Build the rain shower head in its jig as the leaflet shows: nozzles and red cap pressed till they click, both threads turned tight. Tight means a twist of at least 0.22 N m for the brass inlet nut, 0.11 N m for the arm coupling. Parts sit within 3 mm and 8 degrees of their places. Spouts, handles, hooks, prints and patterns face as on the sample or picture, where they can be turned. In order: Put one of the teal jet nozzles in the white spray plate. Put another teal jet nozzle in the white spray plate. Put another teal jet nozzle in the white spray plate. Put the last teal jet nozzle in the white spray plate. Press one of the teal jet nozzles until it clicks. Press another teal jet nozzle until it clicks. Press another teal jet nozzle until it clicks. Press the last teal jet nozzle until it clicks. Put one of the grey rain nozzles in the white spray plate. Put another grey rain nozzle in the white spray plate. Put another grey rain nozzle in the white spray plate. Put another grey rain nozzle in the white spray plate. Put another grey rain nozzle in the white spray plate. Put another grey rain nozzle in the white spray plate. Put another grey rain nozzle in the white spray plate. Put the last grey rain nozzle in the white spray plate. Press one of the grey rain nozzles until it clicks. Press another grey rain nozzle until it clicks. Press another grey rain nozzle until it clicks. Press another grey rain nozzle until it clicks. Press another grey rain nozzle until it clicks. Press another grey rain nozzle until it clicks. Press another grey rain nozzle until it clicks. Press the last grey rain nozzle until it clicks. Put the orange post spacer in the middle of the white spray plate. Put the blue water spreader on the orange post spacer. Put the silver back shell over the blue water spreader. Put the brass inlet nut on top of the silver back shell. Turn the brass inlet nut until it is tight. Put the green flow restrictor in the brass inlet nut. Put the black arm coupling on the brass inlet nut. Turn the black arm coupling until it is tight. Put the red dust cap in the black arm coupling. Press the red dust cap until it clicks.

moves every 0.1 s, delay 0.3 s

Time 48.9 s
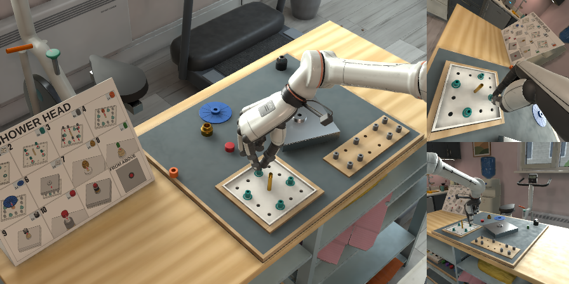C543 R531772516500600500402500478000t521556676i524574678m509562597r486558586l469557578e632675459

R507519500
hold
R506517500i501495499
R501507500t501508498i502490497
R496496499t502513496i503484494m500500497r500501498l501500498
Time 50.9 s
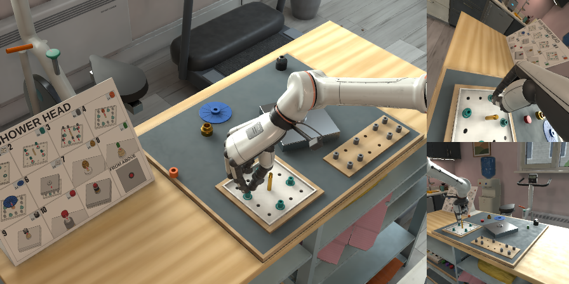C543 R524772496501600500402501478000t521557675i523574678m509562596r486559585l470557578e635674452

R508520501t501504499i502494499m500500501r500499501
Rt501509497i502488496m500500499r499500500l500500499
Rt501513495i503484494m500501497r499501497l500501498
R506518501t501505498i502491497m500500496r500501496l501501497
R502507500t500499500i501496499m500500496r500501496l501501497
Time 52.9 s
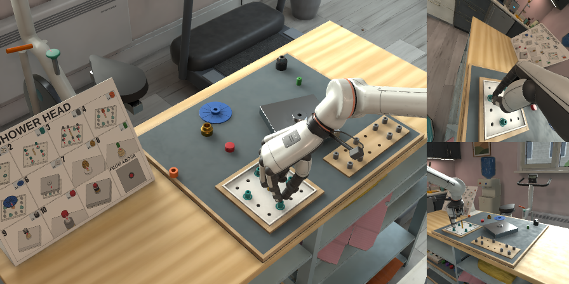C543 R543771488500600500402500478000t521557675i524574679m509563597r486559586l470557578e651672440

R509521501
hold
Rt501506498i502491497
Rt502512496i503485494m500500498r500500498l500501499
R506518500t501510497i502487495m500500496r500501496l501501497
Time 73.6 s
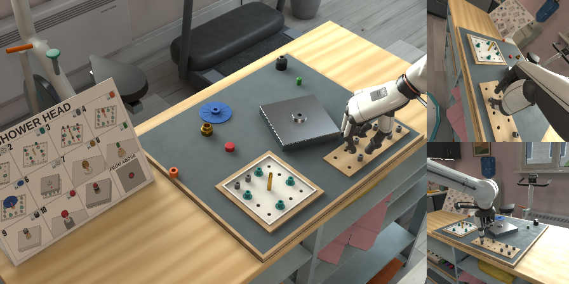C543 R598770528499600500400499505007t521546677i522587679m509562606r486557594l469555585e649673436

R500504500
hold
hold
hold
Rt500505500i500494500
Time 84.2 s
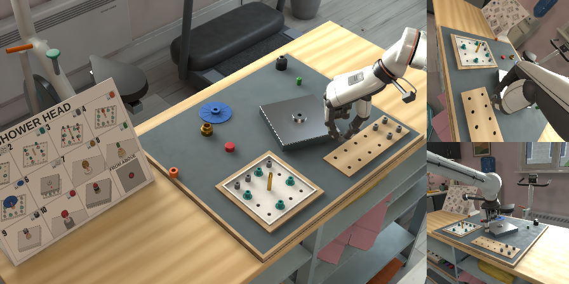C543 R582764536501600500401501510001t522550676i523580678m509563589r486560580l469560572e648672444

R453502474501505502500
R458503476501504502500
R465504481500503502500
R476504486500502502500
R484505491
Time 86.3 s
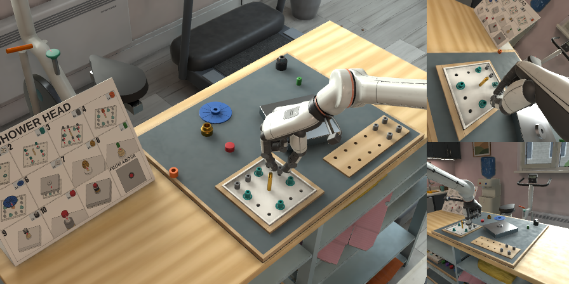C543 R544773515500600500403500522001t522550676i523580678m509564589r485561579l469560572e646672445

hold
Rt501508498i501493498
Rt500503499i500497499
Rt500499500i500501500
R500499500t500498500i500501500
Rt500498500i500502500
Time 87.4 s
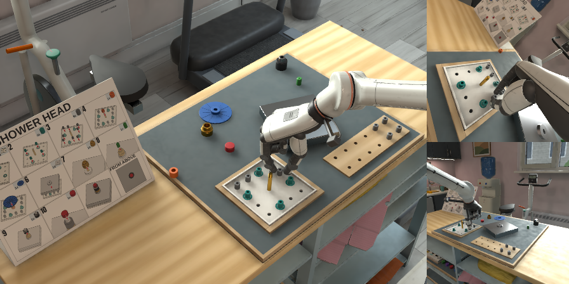C543 R544774515500600500403500522006t521547676i523583678m509564589r485561579l469560572e646672445

R507485504m500497507r500499505l501497505
R514491509500499500500m499500509r499502507l501499507
R524495515500498500500r500501505l501499506
R533495520500497500500m500502505r500501504l501500505
R541496524499497500500m500501503r500499502
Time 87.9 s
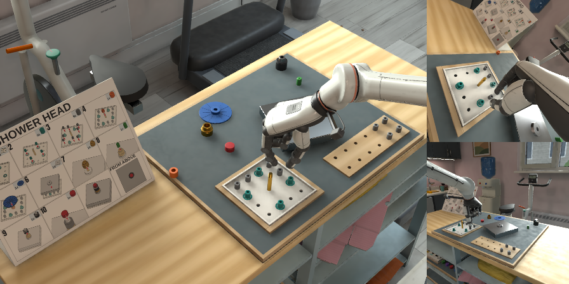C543 R546769516500600500402500522006t522547676i522587678m509561598r486558586l469556579e647672443

R545497526499497500500
R544498526500497499500r500499501
R546498528500497499500r500499501
R545499527499497499500r500499501
R546500528499497498500r500499501
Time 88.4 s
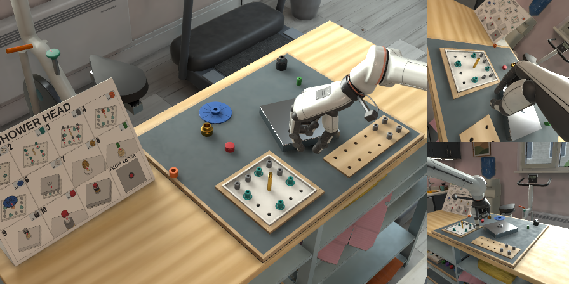C543 R566767528499600500401499517006t521547676i522587678m509562605r486558592l470555584e648672442

R545501528500497498500
R545502527500497498500
R545503527499497499500
R544503527499497499500
R540504524500497498500
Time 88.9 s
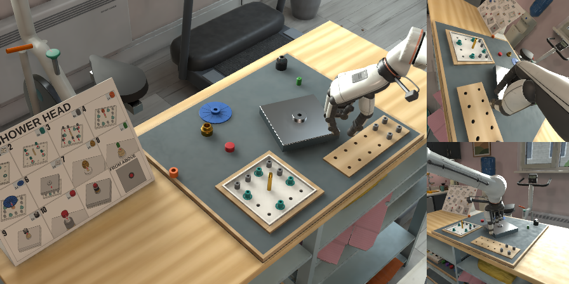C543 R590767544499600500401499511006t521547676i522587678m509562605r486557593l470555585e647673448

R533504519500498498500
R524505514500498499500
R516506509
R508509504
R502511501
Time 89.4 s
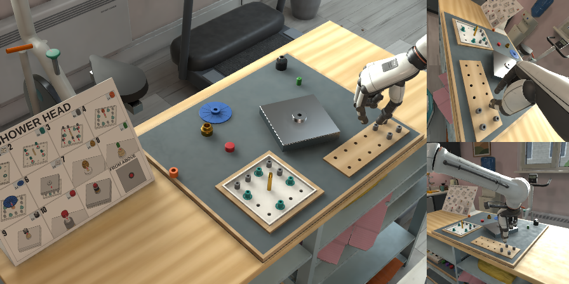C543 R610768557499600500400499506006t521547676i522587678m509562605r486557593l470555585e647674460

R500511500
R500508499
hold
R500500499
hold
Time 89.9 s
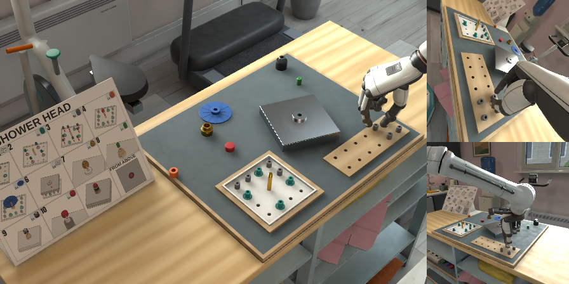C543 R613774559499600500400499505006t521547676i522587678m509562605r486557593l470555585e648675465

hold
R499501499t500504500i500494500
hold
Rt500504500i501494500
R500500500t499500500
Rt500504499i501494498m500500499r500500499l500500499
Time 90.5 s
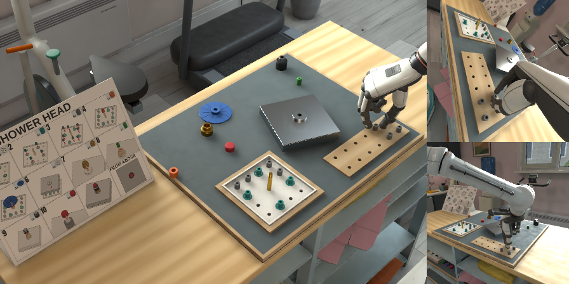C543 R613775558500600500400500505003t522548677i522584679m509562605r486557593l470555585e648675465

Rt501508497i501491496m500500496r500500496l501500496
Rt501511496i501489496m500500495
Rt501511497i501490497m500500495r500500496l501501496
R500499499m500500495r500500496l501501496
Rm500500496r500501496
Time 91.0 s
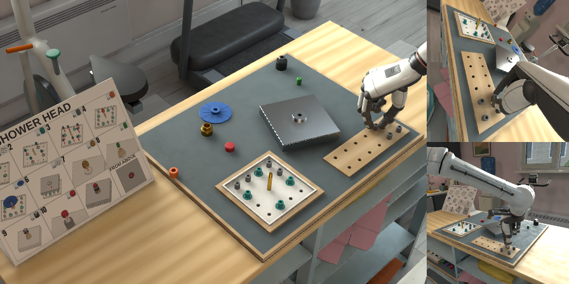C543 R613775559500600500400500505001t522549676i523581678m509562603r486557591l470555582e648675465

Rm500500496r500501496l501501497
R500497499m500500496r500501496l500501497
R500486499
R499474499m500500496r500501496l500501497
R494470495
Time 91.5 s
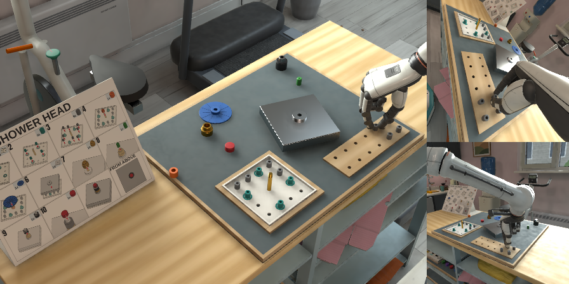C543 R613775558500600500400500505000t522550676i523581678m509562596r486558585l470557577e648675465

R487472489500501500500m500501496r499502498l500501498
R477475481500502499500
R469479474500503499500m500501497r499502499l500501499
R463486469500503500500
R460491467500504501500
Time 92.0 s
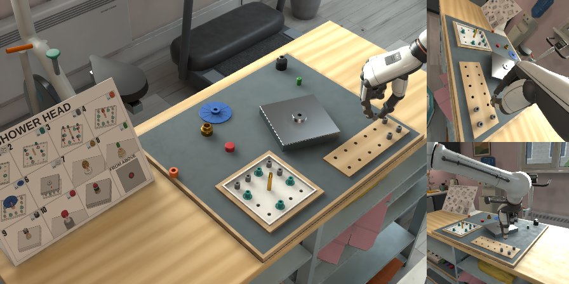C543 R609762555500600500400500507001t522550676i523581678m509563591r486559581l469558573e648674459

R458495466500504501500
R458498465500503501500
R458500465500503501500
R459500466500504501500
R458499465500504501500
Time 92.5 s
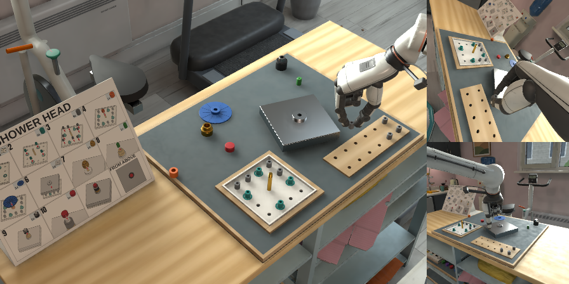C543 R588756538501600500401501513001t522550676i523581678m509564589r485560580l469559572e648672442

R459499466500503501500
R458499466500503502500
R458500466500504502500
R458500465500504502500
R458500465501504501500
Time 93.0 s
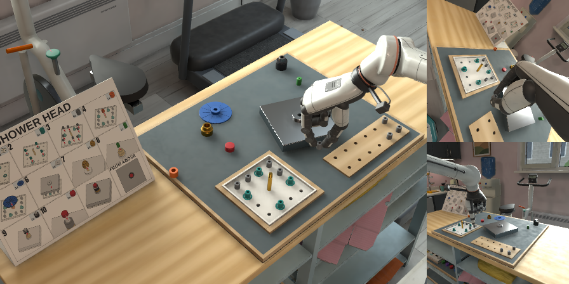C543 R565756519502600500402502520001t522550676i523581678m509564589r485560580l469559572e654673433

R457502466501504501500
R458505467500503502500
R463510471500503502500
R469516475
R478520482500502502500
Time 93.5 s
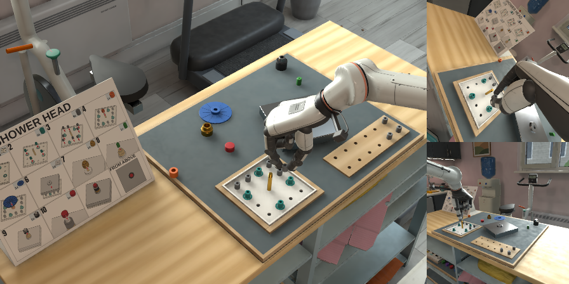C543 R543757499502600500404501527001t522550676i523581678m509564589r485560580l469559572e657673435

R485523488
R493518494
R499511499
R501507501
R501505501
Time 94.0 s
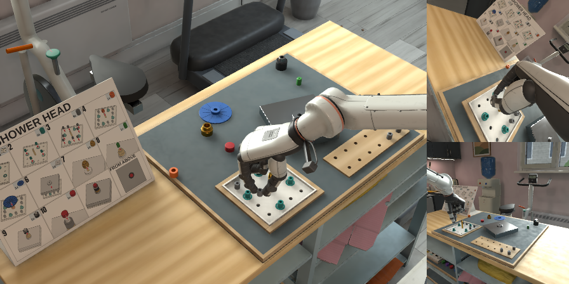C543 R529767488501600500405501530001t522550676i523581678m509564589r485560580l469559572e652672441

hold
hold
R501500500
hold
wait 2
R501505501
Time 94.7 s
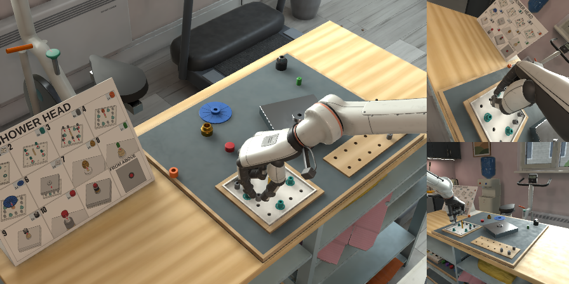C543 R529770488500600500405500530001t522550676i523581678m509564589r485560580l469559572e651672441

R501510501
R501511501
R501507501500500500500
R501506500
R501505500
hold
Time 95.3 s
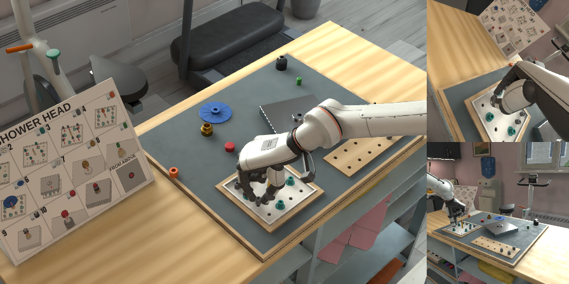C543 R529773489500600500405500530001t522550676i523581678m509564589r485560580l469559572e650672442

hold
R501501500t501505499i501495499
Rt499500500i500499500
R501500500t500499500i500501500
Rt500498500i500502500
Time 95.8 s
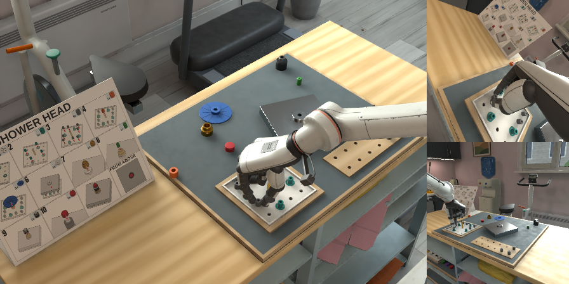C543 R529775489500600500405500531001t522550676i523581678m509564589r485560580l469559572e649672442

Rt500498500i500502500
Rt500497500i499503500
hold
R501497500t500499500i499504500m500500503r500498505l500500503
R501490500t500501500m500498510l500499505
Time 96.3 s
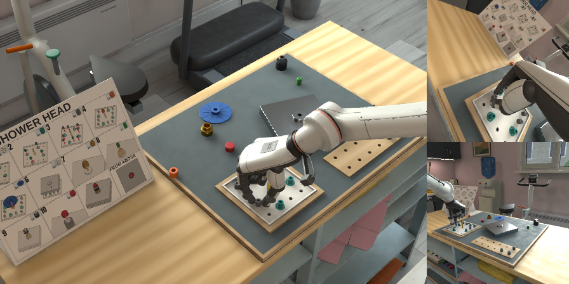C543 R529775489500600500405500530005t521548677i523583679m509564589r485560580l469559572e649672442

R502481501t500501500m500499507r501496507l502495506
R507471505m500499510r500499508l501497507
R515466510500499500500m500500508l500500504
R526470516500498500500r500501505l500501504
R535479522499497499500m499500503r500500503
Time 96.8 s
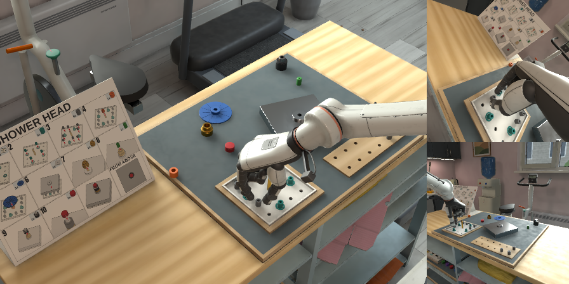C543 R530771489500600500405500530007t521546677i522587679m509562596r486558585l469557577e651672441

R542490527499496499500m499500502l501499503
R546497529500496499500
R548500530500497499500m500500501
R548501531499497499500
R547501531499496499500
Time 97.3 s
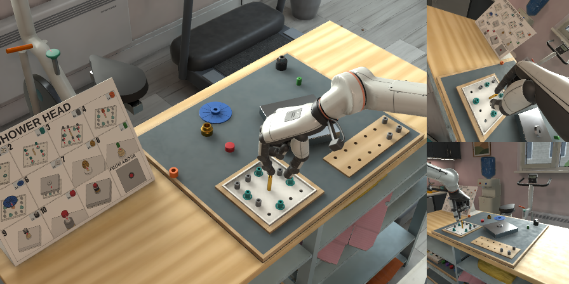C543 R544758498499600500404499526007t521546677i522587679m509562604r486557593l469556584e659673434

R548501531500496498500
R548501530500496498500
R547501530500496498500
R548501531499497498500
R547501530499497498500
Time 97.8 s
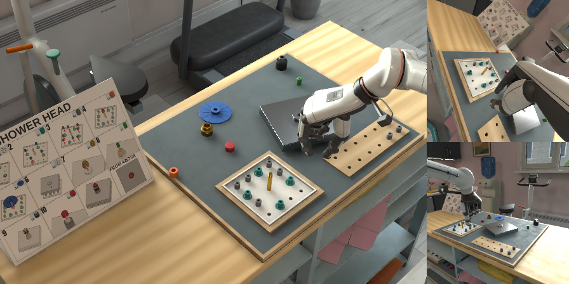C543 R569758515498600500402498520007t521546677i522587679m509562605r486557594l470556585e657674428

R547501530500496498500
R547501530500496498500
R548501531499497498500
R547502530499497498500
R541505526500497498500
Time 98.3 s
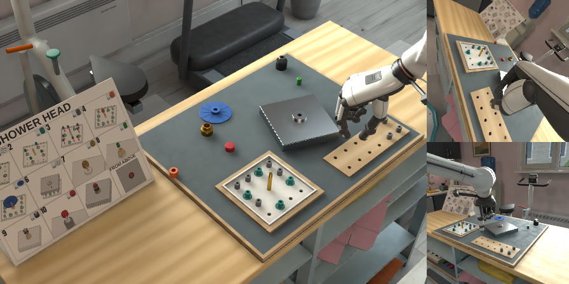C543 R594758532499600500401499513007t521546677i522587679m509562605r486557594l470556585e650673434

R534511522500497498500
R525518516
R517524511499498499500
R509526505500499499500
R503524501
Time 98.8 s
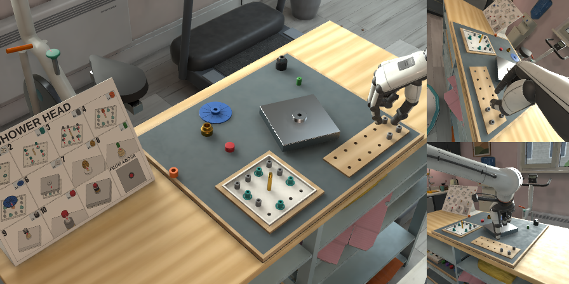C543 R617760547499600500400499507007t521546677i522587679m509562605r486557594l470556585e648673449

R500518499
R500513500
R500507499
hold
hold
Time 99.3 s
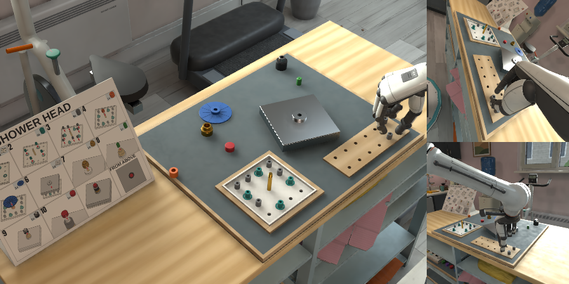C543 R621773550500600500400500506007t521546677i522587679m509562605r486557594l470556585e649673457

R500499500
Rt500503500i501495500
R499500500t500505500i501493500
R499500499t500505500i501493500
R499500499t500505500i501493499
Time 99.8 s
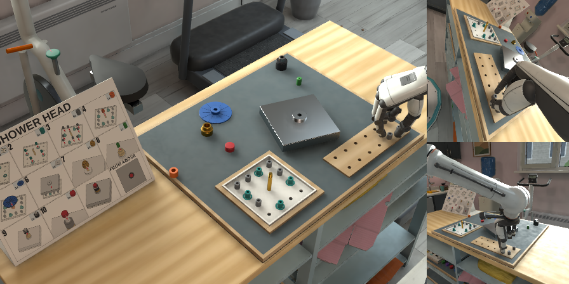C543 R621774550500600500400500506007t521546677i522587679m509562605r486557594l470556585e649674457

Rt500503499
Rt501507497i501491497m500500496r500500497l501500497
Rt501511496i501489496r500500496l501501496
Rm500500495r500500496
Rt501512497i502488496m500500495r500500496l501501496
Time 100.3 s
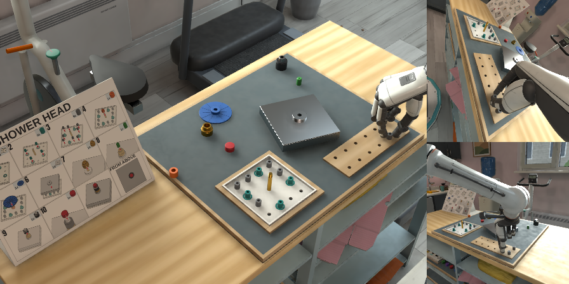C543 R621774550500600500400500506001t521549677i523581679m509562605r486557594l470556585e649674457

Rr500500496
Rm500500496r500501496l500501497
Rm500500496r500501496l500501497
R500497499
R500486499m500500496r500501496l500501497
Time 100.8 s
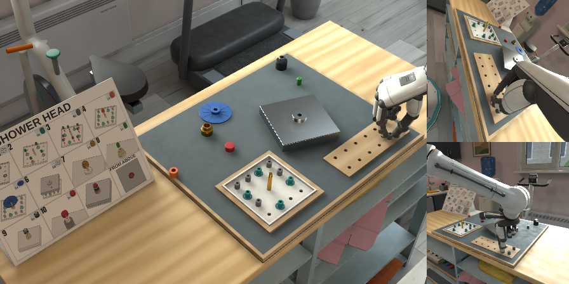C543 R621775550500600500400500506000t521550677i523580679m509562598r486557587l470557578e649674457

R499475499m500500496r499501496l500501497
R494479495
R487490489m500501497r499502498l500501498
R477494482
R469494475
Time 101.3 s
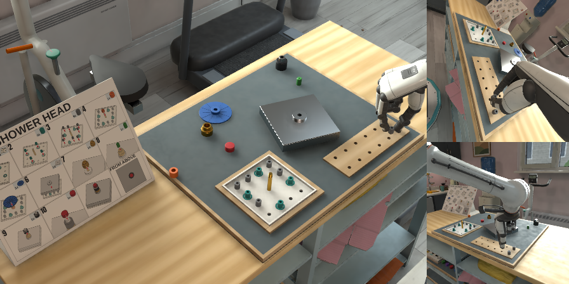C543 R621768549500600500400500506000t521550677i523580679m509563592r486559581l469559574e649673455

R462495470
R459495468
R458496467
R458496466
R458497466
